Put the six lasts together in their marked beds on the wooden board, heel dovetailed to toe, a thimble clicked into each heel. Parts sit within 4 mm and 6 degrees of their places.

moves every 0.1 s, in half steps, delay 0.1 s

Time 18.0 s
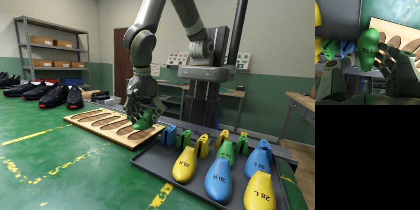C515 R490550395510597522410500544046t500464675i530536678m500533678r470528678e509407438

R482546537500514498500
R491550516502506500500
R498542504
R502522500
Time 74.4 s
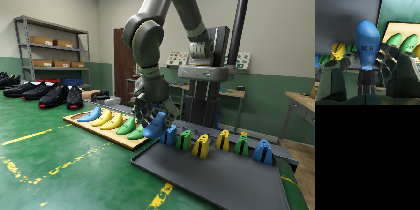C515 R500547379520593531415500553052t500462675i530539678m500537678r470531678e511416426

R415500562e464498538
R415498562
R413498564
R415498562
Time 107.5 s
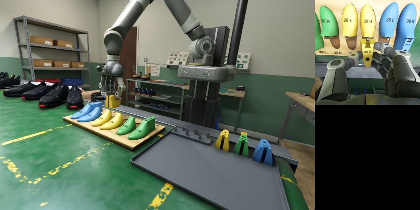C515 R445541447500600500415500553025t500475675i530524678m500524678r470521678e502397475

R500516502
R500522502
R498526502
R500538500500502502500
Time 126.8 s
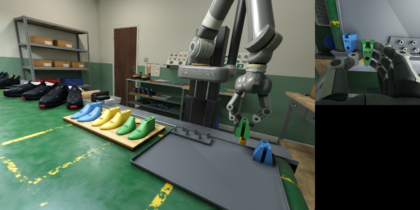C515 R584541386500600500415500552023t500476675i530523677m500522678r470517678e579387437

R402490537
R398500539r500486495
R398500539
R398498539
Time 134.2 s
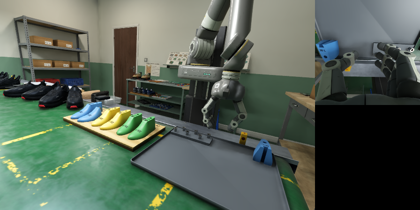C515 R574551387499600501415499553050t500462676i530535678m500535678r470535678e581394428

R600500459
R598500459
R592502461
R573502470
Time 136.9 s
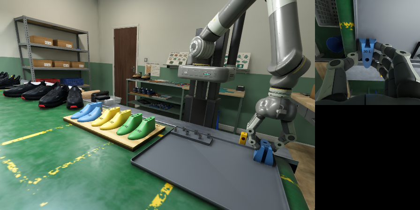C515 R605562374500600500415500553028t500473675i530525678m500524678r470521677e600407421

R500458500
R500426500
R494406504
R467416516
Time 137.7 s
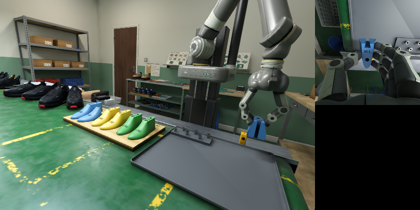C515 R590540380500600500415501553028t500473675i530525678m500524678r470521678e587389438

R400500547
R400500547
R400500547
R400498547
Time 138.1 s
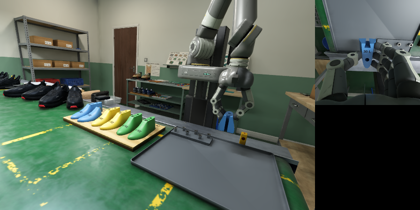C515 R568540391501600500415501553028t500473675i530525678m500524678r470521678e575385440

R400498549
R400500547
R400500547
R400500545
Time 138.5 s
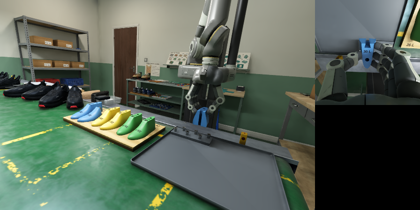C515 R546540401501600500415501553028t500473675i530525678m500524678r470521678e563383443

R400500547
R400500547
R400498547e441500515
R400498547e441502515
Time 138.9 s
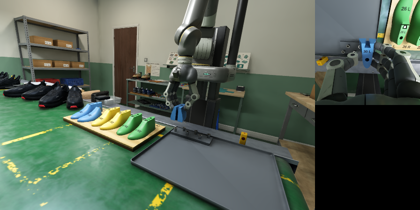C515 R524540412501600500415501553028t500473675i530525678m500524678r470521678e550383446

R398500547e447506513
R400500547e450508510
R400498547
R400498547
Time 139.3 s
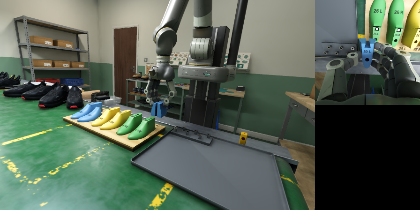C515 R501540422501600500415501553028t500473675i530525678m500524678r470521678e538384449

R400500547
R400500547
R400500547
R398498547
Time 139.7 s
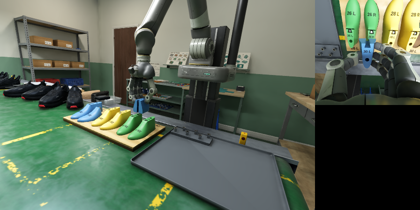C515 R479540432501600500415501553028t500473675i530525678m500524678r470521678e526388452

R398498547
R400500547
R400500547
R402498545
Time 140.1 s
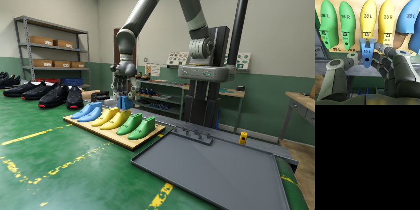C515 R457540443501600500415501553028t500473675i530525678m500524678r470521678e514393455

R402500545
R406502545
R414506540
R433506531
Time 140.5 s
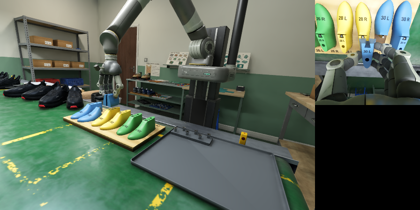C515 R436541453501600500415501553028t500473675i530525678m500524678r470521678e502401458

R455504522
R479500511
hold
hold
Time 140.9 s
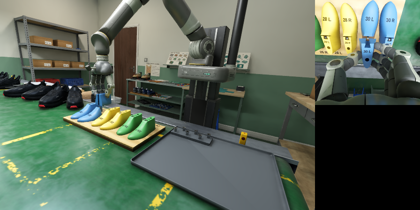C515 R427542457501600500415500553028t500473675i530525678m500524678r470521678e499404459

hold
hold
hold
hold
R498506498500502500500
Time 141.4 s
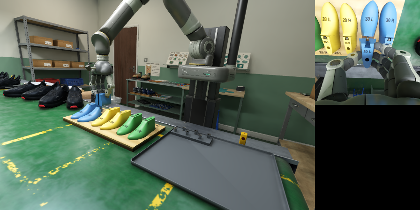C515 R428542457500600500415500553028t500473675i530525678m500524678r470521678e499404459

R496512498502504498500
R498520498502504498500
R500526500
R500534502
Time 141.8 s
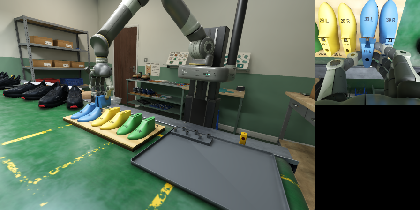C515 R427546456501600501417500555028t500473675i530525678m500524678r470521678e496407458

R500544502
R498548500
R500546500
R500536500
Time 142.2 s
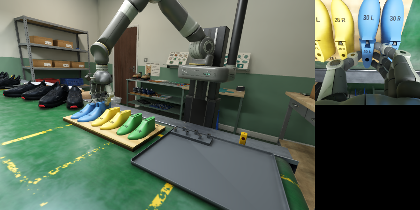C515 R427556457501600501416501555028t500473675i530525678m500524678r470521678e492413457

R500524500500500502500
R500512500
hold
hold
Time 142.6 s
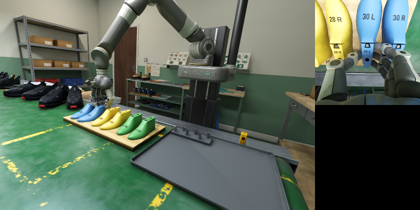C515 R427560457500600501416500555028t500473675i530525678m500524678r470521678e490415457

hold
R500502500t500514495i500492498m500492498r500493498
Rt500499500i500499500m500499500r500499500
Rt500498500i500501500m500502500r500501500
Rt500498500i500503500m500503500r500503500
Rt500497500i500504500m500504500r500504500
Rt500497500i500504500m500504500r500504500
Rt500497500i500503500r500503500
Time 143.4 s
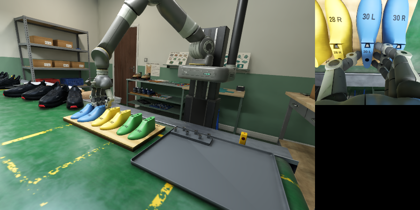C515 R427560457500600501416500555036t500469676i530529678m500528678r470525678e490415457

Rt500499500r500505500
Rm500501500
hold
hold
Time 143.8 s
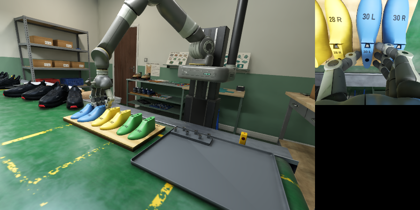C515 R427560457500600501416500555039t500468676i530530678m500530678r470530678e490415457

Rr500501500
R500490500
R500474500
R500464500
R502460500
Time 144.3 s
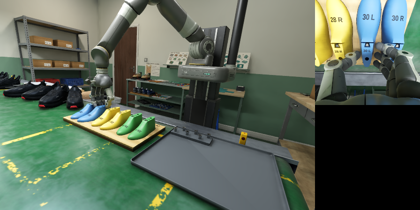C515 R427556457500600501416500555039t500468676i530530678m500530678r470530678e492412457

R500468500
hold
hold
hold
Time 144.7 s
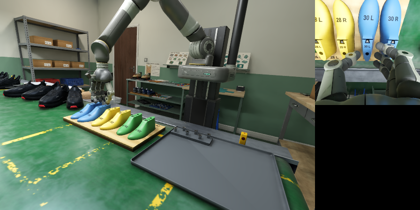C515 R427551457500600501417500555039t500468676i530530678m500530678r470530678e494410457

hold
Rt500499500i500501500m500501500r500501500
Rt500491503i500513503m500509502r500513503
Rt500471506i500545503m500528505r500536504
Rt500453504i500566495m500542503r500572493
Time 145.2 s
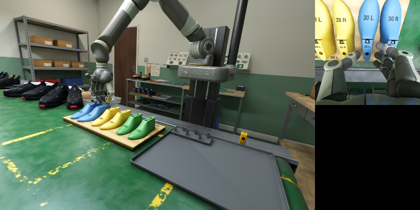C515 R427551457500600501416500555047t500464677i530537680m500534679r470536680e494410457

Rt500449498i500571483m500551498r500578479
Rt500464495i500548481m500537495r500559475
Rt500480495i500526486
Rt500488496i500515489r500512491
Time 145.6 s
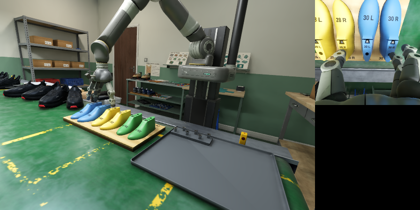C515 R427551457500600501416500555149t500415678i530611667m500587680r470617663e494410457

Ri500511492r500505496
R502500498500498500500t500501499m500497500
R512500493500494500500t500511500i500504496m500489500
R523500489500486500500m500489500
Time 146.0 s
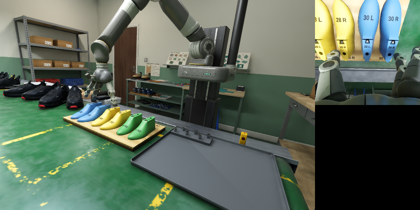C515 R427551457500600501416500554153t500410676i530624658m500588679r470622659e495409457

R539500480500478500500t500510499i500501499m500490499
R553500473500470500500t500508499m500490499
R559498469498466500500t500507499m500489499
R562500467498464500500t500506500m500488500
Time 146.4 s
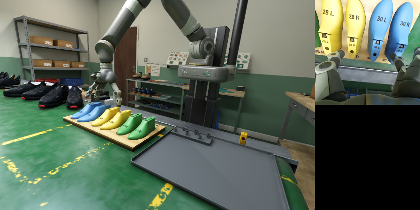C515 R437551452500600501407500537128t500422676i530625656m500573678r470621660e499404457

R563500469500464502500t500507500m500488500
R563500469500464502500t500507500m500487500
R563500469500466500500t500508500m500488500
R561500469500466500500t500508499m500488500
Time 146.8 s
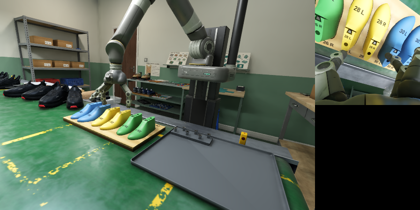C515 R451551445498600500401498510106t500430676i530625657m500559678r470621660e505399456

R560500467500464500500t500509499m500488497
R563500469498464500500t500509500m500488493
R563500469498464500500t500509500m500488488
R561500469500466500500t500510500m500487485
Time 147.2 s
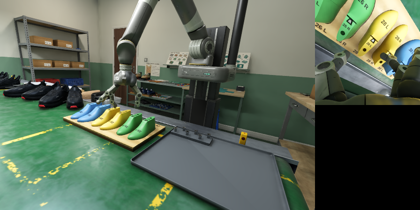C515 R464551438497600499402497483082t500439676i530625657m500543673r470621660e511395456

R562500467500466500500t500510500m500489489
R563500469500464500500t500510499m500489494
R563500471500464500500t500512491m500491498
R561500469500466500500t500512487m500494499
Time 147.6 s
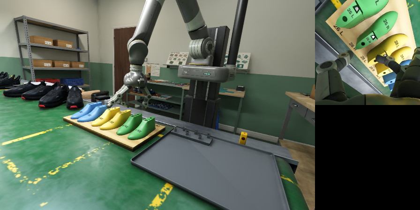C515 R478551431497600498410496456057t500449675i530625657m500530661r470621660e516392453

R560500467498466500500t500512483m500495499
R560502467498464500500t500511488
R561502471500464500500t500509493
R557500471500464500500t500507498
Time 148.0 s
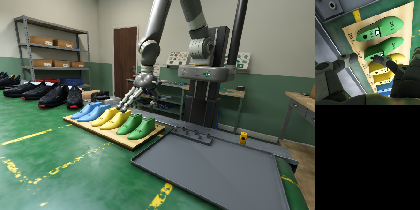C515 R491552423497600497425495434036t500465658i530625657m500524660r470621660e522391450

R549502476500464500500t500506500
R543506478498468500500t500505501
R555516471498478500500i500499501m500499500
R570526464500488500500t500505499i500496504m500494498r500501499
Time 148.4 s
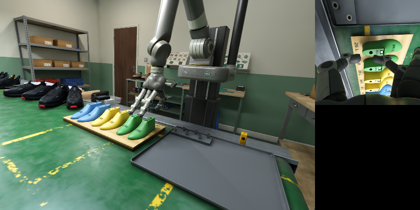C515 R502553418497600495444495417029t500472657i530625657m500523660r470621660e525391446

R578540460t500501500i500499500m500498500r500504497
R572548462500498500500t500503499i500496503m500495498r500501499
R555542473t500500501i500501499m500503501r500504496
R535528482i500505496
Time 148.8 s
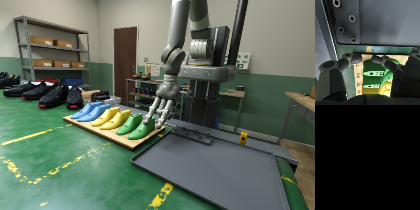C515 R518562410497600496448495415022t500475657i530619662m500520659r470622659e532397431

R518512491i500508493
R506504498i500504496
hold
hold
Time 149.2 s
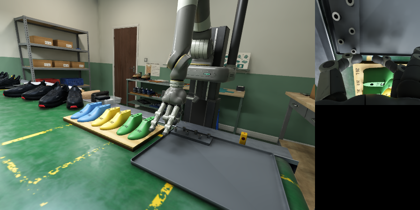C515 R522564408497600496448495415025t500474658i530624657m500523660r470624657e533399429

B499500500
B491500500
B479500500
B472500500
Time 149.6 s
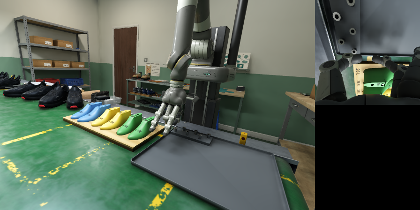C515 R523565410498600496448495415025t500474658i530624657m500523660r470624657e535399432

B477500500
hold
hold
hold
